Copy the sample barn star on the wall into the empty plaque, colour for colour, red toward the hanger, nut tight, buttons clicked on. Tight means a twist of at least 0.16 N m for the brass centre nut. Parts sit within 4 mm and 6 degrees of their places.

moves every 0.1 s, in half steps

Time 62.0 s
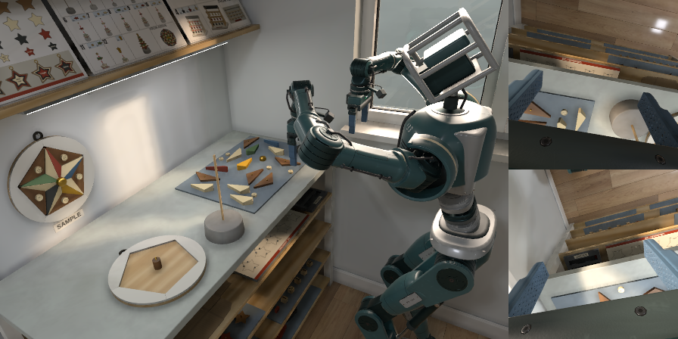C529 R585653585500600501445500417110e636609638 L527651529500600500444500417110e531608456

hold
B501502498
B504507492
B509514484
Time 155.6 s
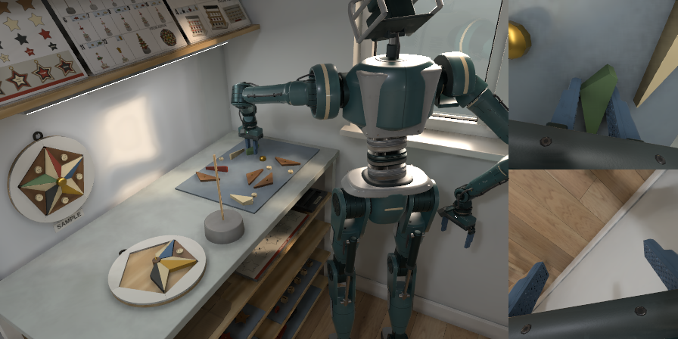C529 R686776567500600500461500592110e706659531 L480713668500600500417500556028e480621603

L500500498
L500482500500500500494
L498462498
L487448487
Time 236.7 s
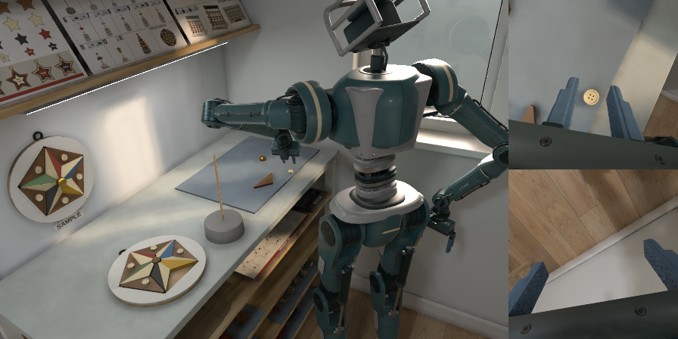C529 R661775559500600500438500578110e691658529 L520701618514585550596500472033e458619553

L502536494502500498500
L502542494
L500538496
L502530498
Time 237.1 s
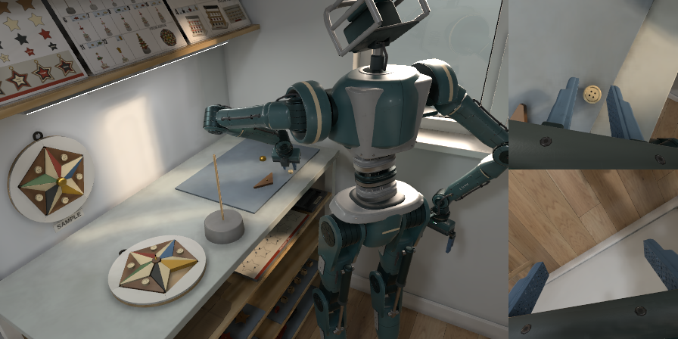C529 R661775559500600500438500578110e691658529 L521709617515585551596500472033e459625553

L500520500500498500466
L500510500
hold
hold
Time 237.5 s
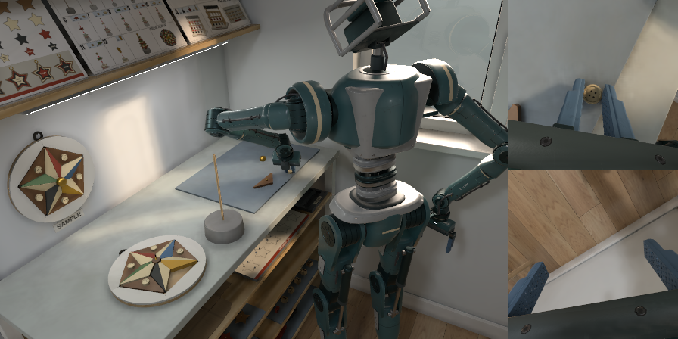C529 R661775558500600500438500578110e691658530 L521712617515584552596500473021e460627553

L500496500
L498476500
L494454498500496500500
L485456489500478500500
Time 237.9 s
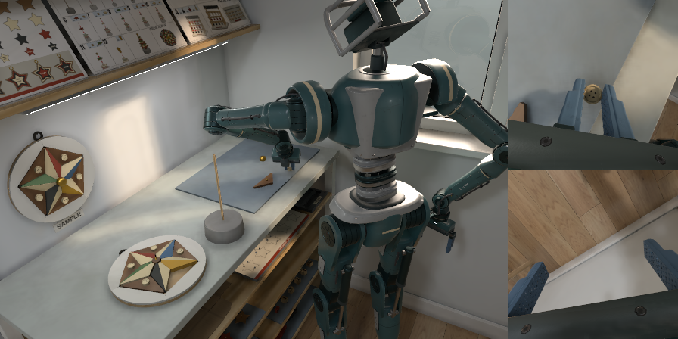C529 R661775559500600500438500578110e691658530 L521709617514585551596500473020e459624553

L469472480500458500500
L454484470500438500500
L444490461498424500500
L438496459500416500500e501524488
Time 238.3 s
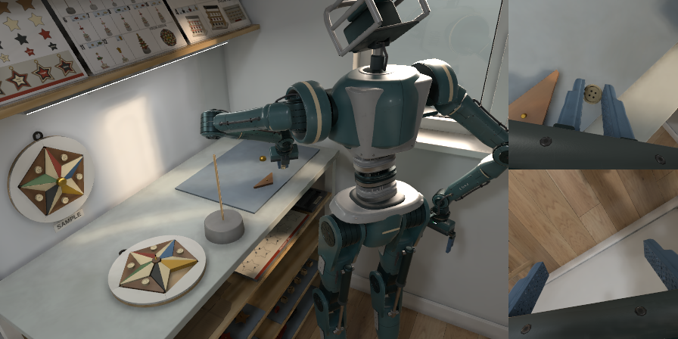C529 R661775559500600500438500578110e691658530 L511703610492585552599499516020e456627547

L438502461500414500500e504522498
L438506461500416502500e508522502
L442510461498422502500
L456510468498438500500
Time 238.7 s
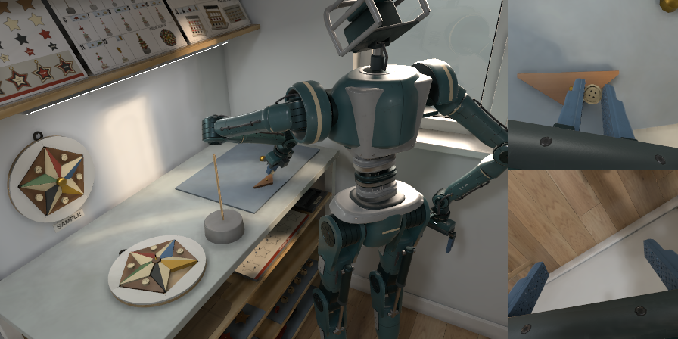C529 R661775559500600500438500578110e691658530 L498704601463585538571499571020e457631546

L471506480500460500500
L484502491500480502500
hold
hold
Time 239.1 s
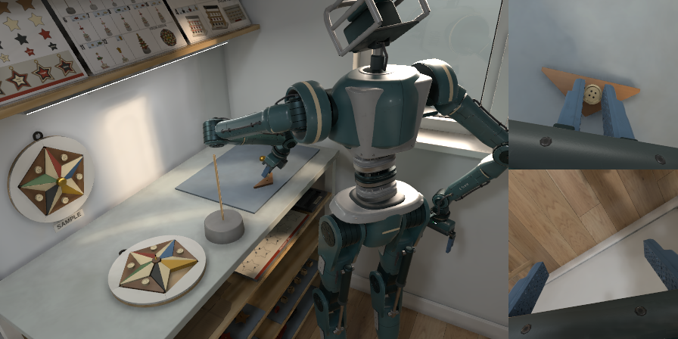C529 R661775559500600500438500578110e691658530 L494704598456584530556500583020e458633546

hold
L502508500
L502516500
L500518500
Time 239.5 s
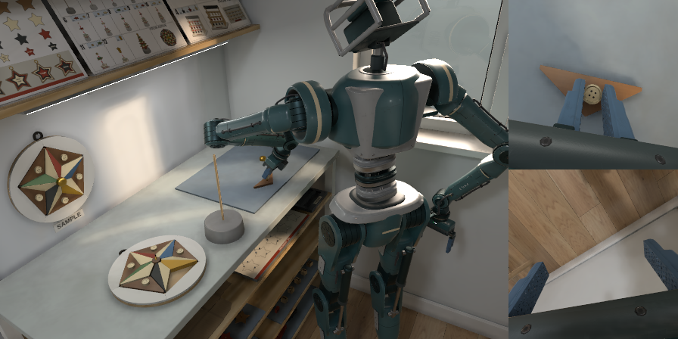C529 R661775559500600500438500578110e691658530 L494706598456584530556500583020e458634546

L500516500
L500512500500500498500
L500510500
L500512500
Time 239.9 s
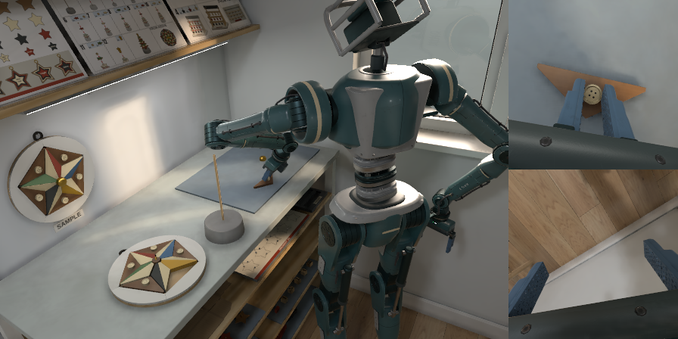C529 R661775558500600500438500578110e691658530 L494709598456585530556499583020e459635546

L500514500
L500518500
L500522500
L500516500
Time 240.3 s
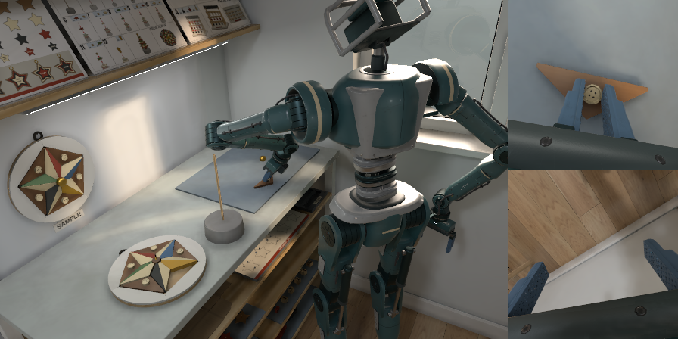C529 R661775558499600500438500578110e691658530 L494710598455584531556499583020e459636546

hold
hold
L498508500
L498498500
L498482500
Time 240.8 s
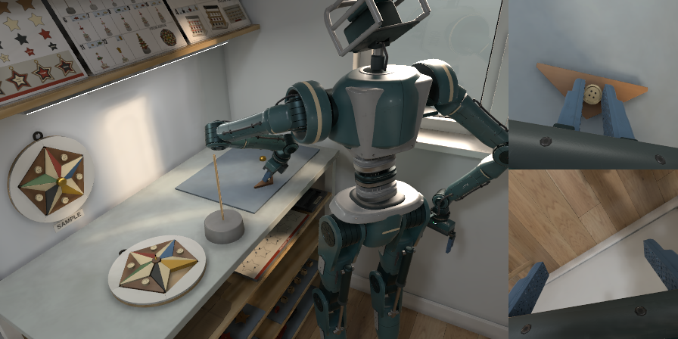C529 R661775558500600500438500578110e691658529 L494710598456584531556499583020e459635546

L498462500
L500440500
L496428502500498502500
L478438501500492502500
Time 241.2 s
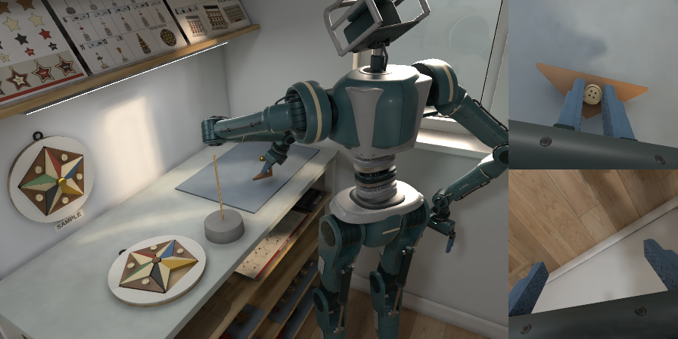C529 R661775558500600500438500578110e691658529 L494698598456585530556500583020e457630545

L452454500500484500500
L422458496500474500500
L398454495500464500500e478458455
L386450496500460502500
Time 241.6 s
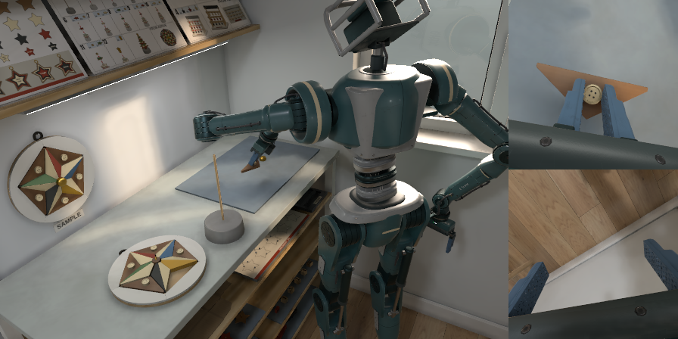C529 R661775559500600500438500578110e691658530 L482689597452585523543499590020e452623537

L384450496498458502500
L384450494498460500500
L384450492500458500500
L389454482500454502500
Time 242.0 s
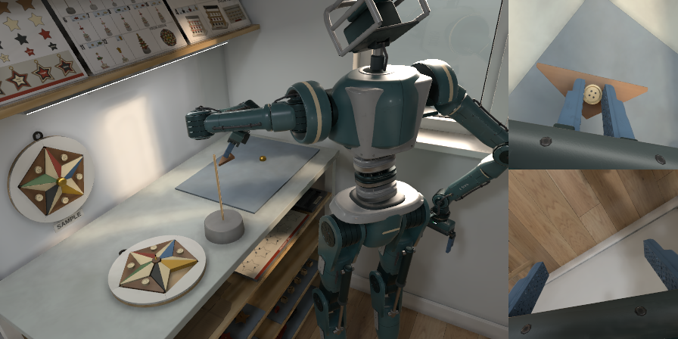C529 R661775559500600500438500578110e691658529 L454677596448585505509500600020e449617528

L394458466500448502500
L401466445500438502500
L406472427500430502500
L414480415500426502500
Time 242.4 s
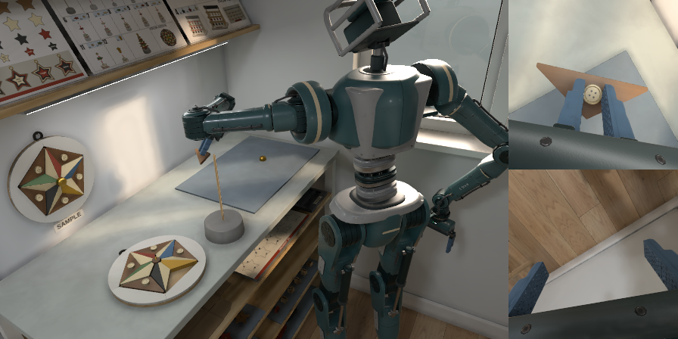C529 R661775559500600500438500578110e691658529 L434670587449585485471500596020e448614522

L423484406500424502500e498488468
L437494395500424502500
L452500387500424500500
L460506382498424500500
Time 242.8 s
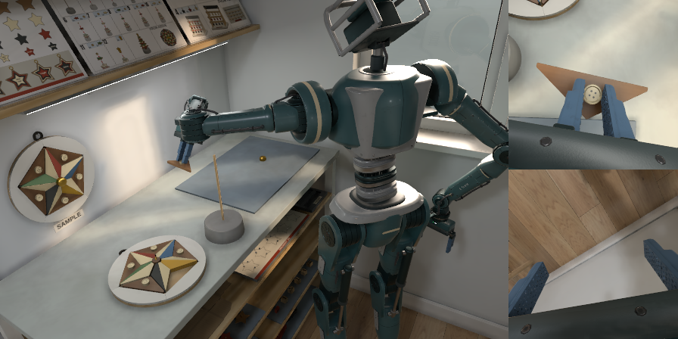C529 R661775559500600500438500578110e691658529 L418668562469585457419500559020e448613513

L468510382498426500500
L480516381500430502500
L490520377500432502500
L496524376500434500500
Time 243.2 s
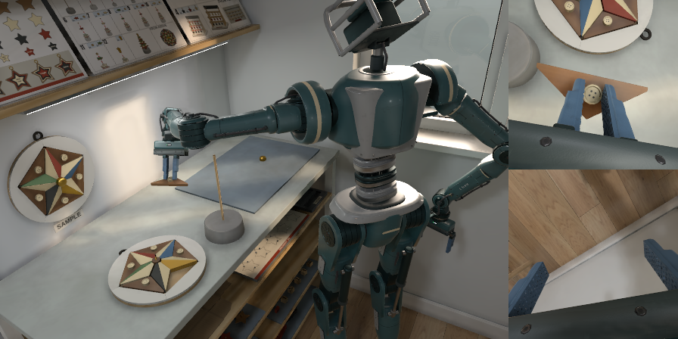C529 R661775559500600500438500578110e691658529 L414670539492585447401499515020e450612500

L500526378500434500500
L506528378500436500500
L512528380500440500500
L518530381500442500500e525488439
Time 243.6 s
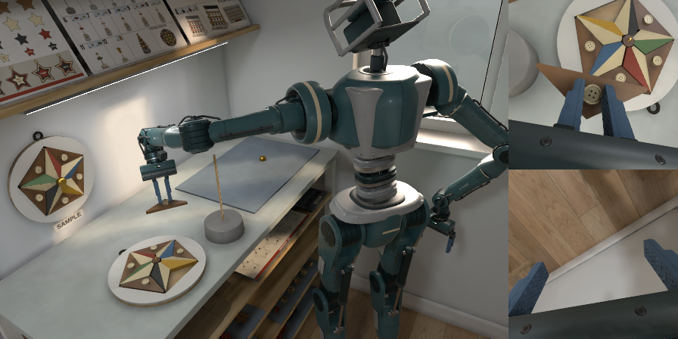C529 R661775559500600500438500578110e691658529 L415677509521585451408500461020e454608486

L522534383500444500500e525492443
L524534385500446500500
L522532391500450500500
L516524415500460502500
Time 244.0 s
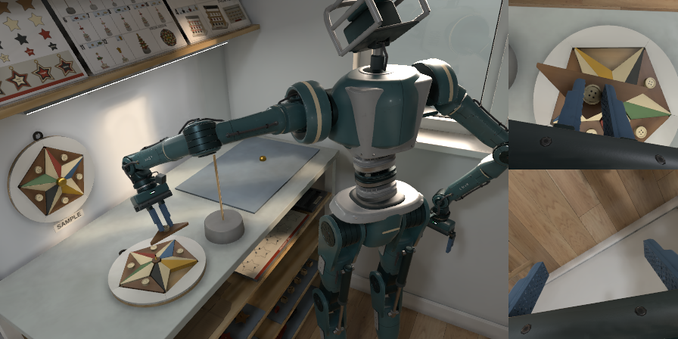C529 R661775559500600500438500578110e691658530 L420685485539585463431500427020e459606476

L511514442500474502500
L505506472500488500500
L502502492
hold
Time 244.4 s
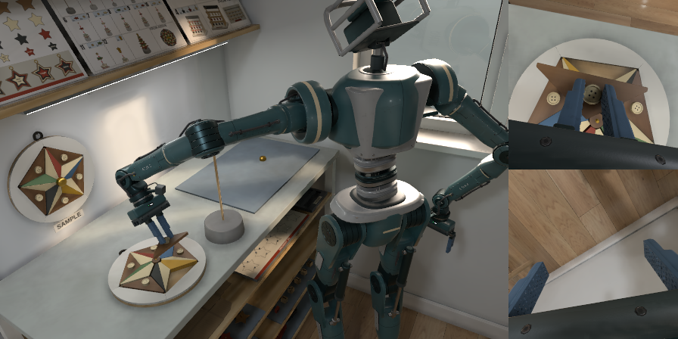C529 R661775559500600500438500578110e691658530 L422687477543585469441500419020e461606473

hold
B500500501
B502498511
B505496525
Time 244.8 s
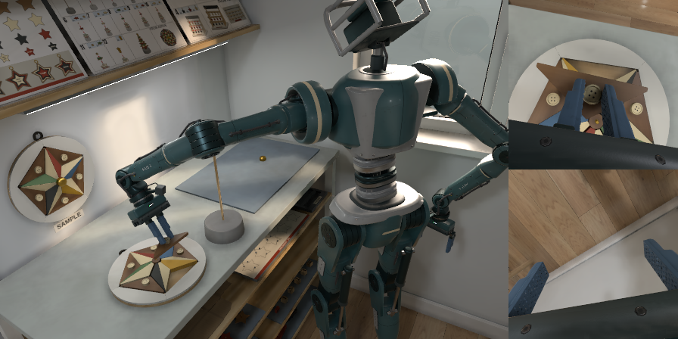C529 R661775560500600500437500577110e691658531 L422687476543585469442500419020e462606472

B507495534
B506496530
B503498515
hold
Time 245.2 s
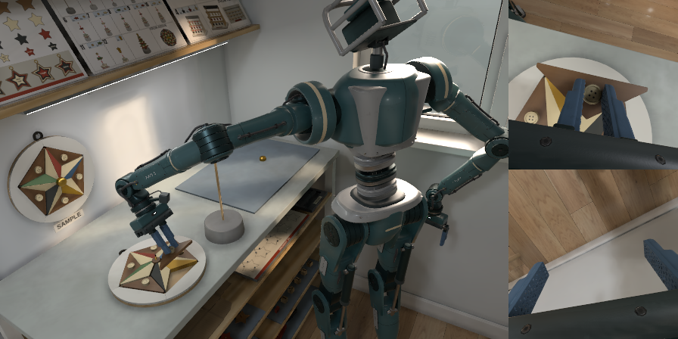C529 R658775569500600500431500572110e691658542 L427687466545585473449500414020e467606465

hold
hold
hold
L500536506
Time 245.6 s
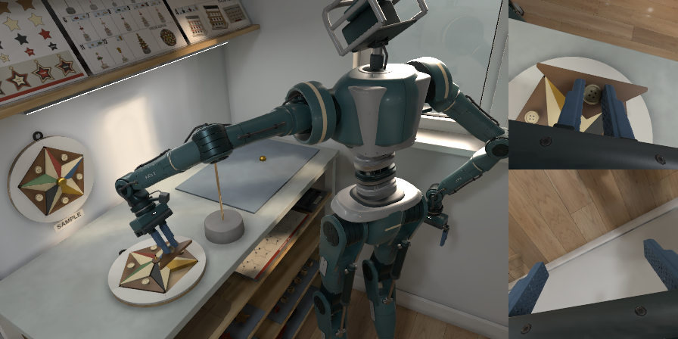C529 R659775568500600500431500572110e691658542 L427687466545585472448500415020e466606466

L501568510
L500552506498500500500
L498518500
hold
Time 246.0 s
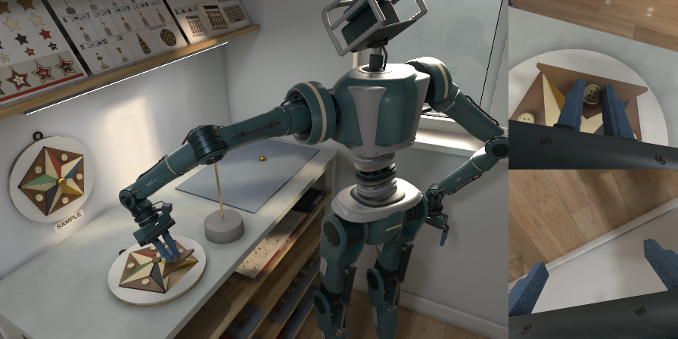C529 R659775568500600500431500572110e691658542 L427696467546584472448499414020e463608471

L502498500
hold
hold
L504518496
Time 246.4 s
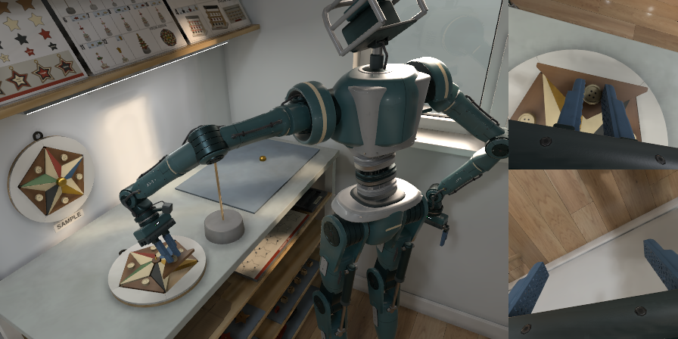C529 R659775568500600500431500572110e691658542 L427696467546584472448499414020e463608470

L508534494
L506540496
L502538498
L500530500
